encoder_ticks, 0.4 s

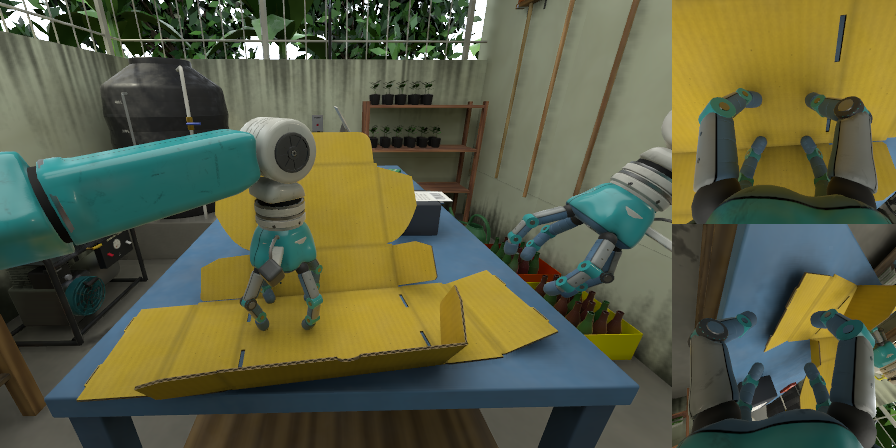R joints 34 41 -16 84 77 -87 -53, 518 -274 72, 12 55 -83, 23 80 56, 78, tips 0 -46 123, 45 0 123, 0 45 123, -45 0 123. L joints 58 12 -46 66 49 -98 8, 508 68 15, -1 0 -100, -74 67 1, 64, tips 0 39 123, 40 0 123, 0 -39 123, -38 0 123. Torso joints 466. Base. Head 0 22. Camera 168 1 277, 93 0 -38, 0 -100 0
2439,2515,1868,3006,2921,1057,1450,78,0,-46,123,45,0,123,0,45,123,-45,0,123,2704,2183,1527,2803,2602,937,2144,64,0,39,123,40,0,123,0,-39,123,-38,0,123,466,0,0,2048,2049,2299

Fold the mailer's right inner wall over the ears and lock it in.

2421,2563,1839,3087,2867,990,1635,123,0,-68,123,67,0,123,0,68,123,-68,0,123,2702,2176,1521,2785,2601,945,2138,72,0,40,123,42,0,124,0,-46,124,-39,0,123,466,0,0,2048,2047,2299
